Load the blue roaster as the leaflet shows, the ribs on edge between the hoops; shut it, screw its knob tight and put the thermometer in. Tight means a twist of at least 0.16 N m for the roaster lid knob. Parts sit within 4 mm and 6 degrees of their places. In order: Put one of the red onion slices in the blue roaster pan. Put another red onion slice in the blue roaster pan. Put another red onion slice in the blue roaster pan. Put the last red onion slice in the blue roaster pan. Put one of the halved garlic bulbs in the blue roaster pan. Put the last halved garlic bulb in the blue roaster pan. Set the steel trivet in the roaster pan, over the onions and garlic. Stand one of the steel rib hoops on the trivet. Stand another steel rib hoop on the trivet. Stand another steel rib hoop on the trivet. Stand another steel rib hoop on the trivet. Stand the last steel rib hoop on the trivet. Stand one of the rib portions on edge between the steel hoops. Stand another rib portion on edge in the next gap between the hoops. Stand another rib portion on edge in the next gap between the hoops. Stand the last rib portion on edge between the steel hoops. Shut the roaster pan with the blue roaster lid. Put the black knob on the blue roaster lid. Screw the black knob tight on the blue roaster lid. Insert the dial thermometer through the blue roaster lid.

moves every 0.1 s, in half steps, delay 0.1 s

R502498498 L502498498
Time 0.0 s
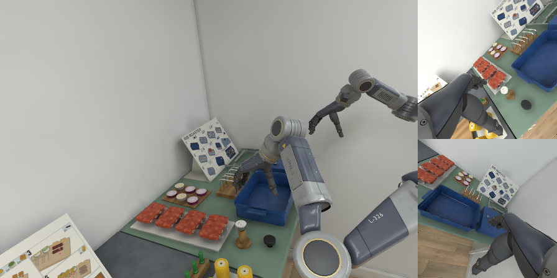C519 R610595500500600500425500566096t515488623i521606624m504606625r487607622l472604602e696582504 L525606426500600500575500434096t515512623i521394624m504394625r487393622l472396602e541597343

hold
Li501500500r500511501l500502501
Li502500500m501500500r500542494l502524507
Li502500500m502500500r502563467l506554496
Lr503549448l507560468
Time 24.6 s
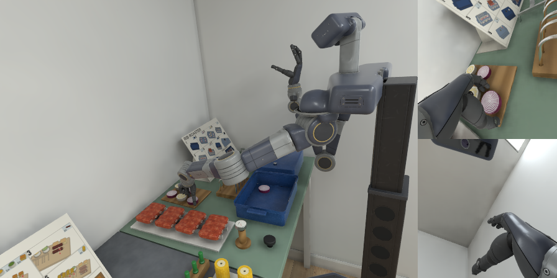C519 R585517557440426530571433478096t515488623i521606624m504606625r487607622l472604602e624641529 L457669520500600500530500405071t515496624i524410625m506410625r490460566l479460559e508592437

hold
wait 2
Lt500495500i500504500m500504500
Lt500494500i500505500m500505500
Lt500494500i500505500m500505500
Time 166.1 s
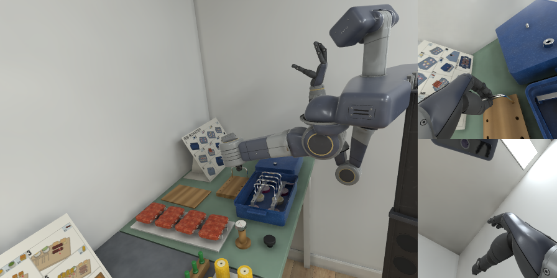C519 R600517529446426540566433466096t515488623i521606624m504606625r487607622l472604602e633641494 L520654559500600500480500402000t515456624i524447625m506448625r490460563l479460557e511586457

L502478498t501492497m500504498r500500497l500500498
L502476498r500500497l500499498
L502472498r500499497l501499498e497482506
L502462498l500499498e496474504
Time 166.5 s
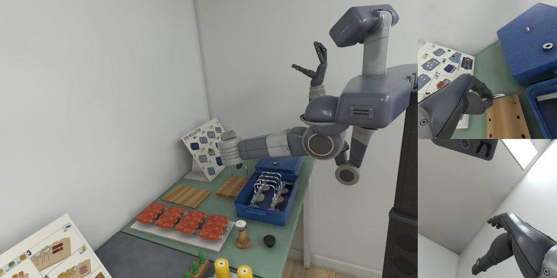C519 R600517529446426540566433466096t515488623i521606624m504606625r487607622l472604602e634641494 L520649558500600500480500402000t515456624i524447625m507448625r490460560l479460554e511583457

L502452498r500499498l500499498
L502448498r500499498
L502446496l500499499
L503450492r500499499
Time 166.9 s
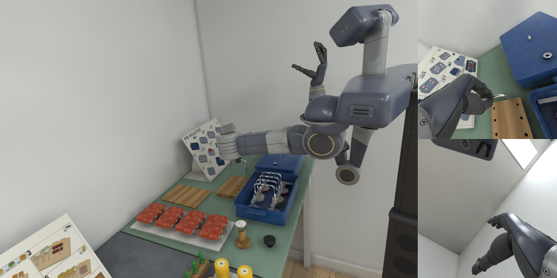C519 R600517529446426540566433466096t515488623i521606624m504606625r487607622l472604602e634641494 L521639559500600500480500402000t515456624i524448625m507448625r490458557l478459552e509577456

L506456484
L509462471r499499499e486474476
L513472451e480474460
L518484427e474478437
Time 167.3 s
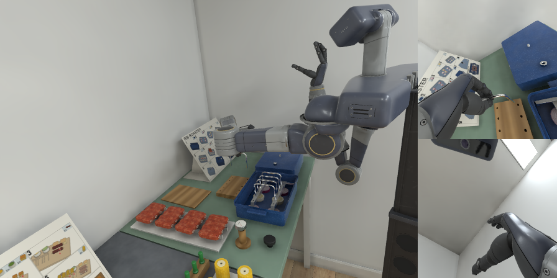C519 R600517530446426540566433466096t515488623i521606624m504606625r487607622l472604602e633641494 L522630554500600500480500402000t515456624i524448625m507448625r490457556l478458551e506571450

L522492408e472480423
L525496396
L527496394498498498500
L527496394e491482413
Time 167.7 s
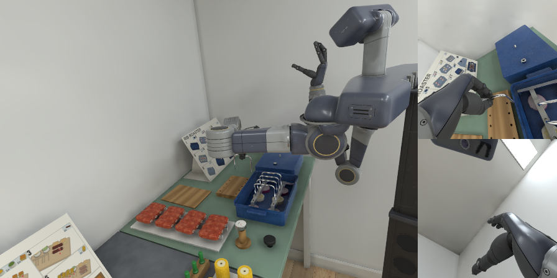C519 R600517529446426540566433466096t515488623i521606624m504606625r487607622l472604602e634641494 L526628533500600501480501402000t515456624i524448625m507448625r489457556l478458551e500567430

L525496394e497480409
L527496394500500500500e504486404
L527496394500498500500e512488405
L527496394e520488404
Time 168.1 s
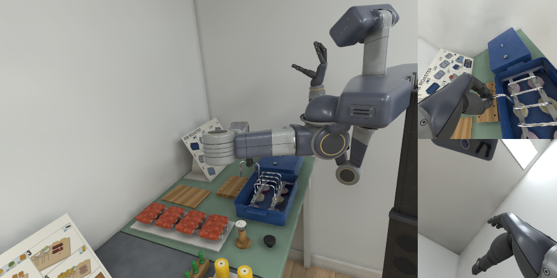C519 R600517529446426540566433466096t515488623i521606624m504606625r487607622l472604602e634641494 L532628509500600501482501402000t515456624i524447625m507448625r489457556l478458551e501563408

L527496396e528490402
L524498400498500500500e536492403
L521498414e539494414
L517500433e537496433
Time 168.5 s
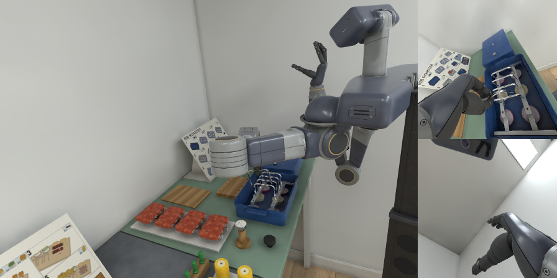C519 R600517529446426540566433466096t515488623i521606624m504606625r487607622l472604602e633641494 L537627487500600501483501402000t515456624i524447625m507448625r489457556l478458551e509561386

L512508457
L508518479
L503520492
L502510498
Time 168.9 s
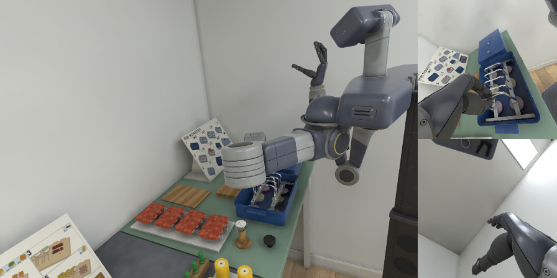C519 R600517529446426540566433466096t515488623i521606624m504606625r487607622l472604602e633641494 L539630478500600500482500402000t515456624i524447625m507448625r489457556l478458551e513563380

hold
hold
hold
hold
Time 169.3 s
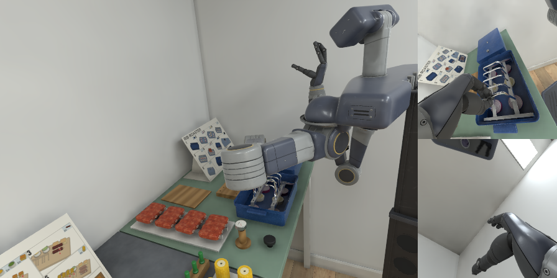C519 R600517529446426540566433466096t515488623i521606624m504606625r487607622l472604602e633641494 L539631478500600500482500402000t515456624i524447625m507448625r489457556l478458551e513563380

L502500500500498500500
hold
hold
L503504506500504500500
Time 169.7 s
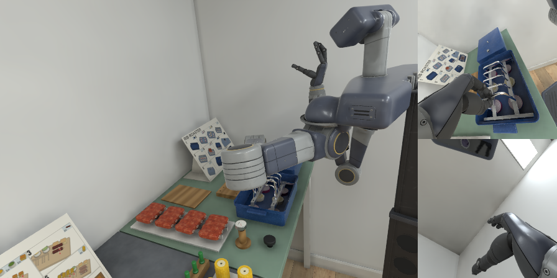C519 R600517529446426540566433466096t515488623i521606624m504606625r487607622l472604602e633641494 L539631478500600500483500401000t515456624i524447625m507448625r489457556l478458551e513563380

L501514514500506502500
L498522522500508502500
L499526528500510500500
L499528528500510500500
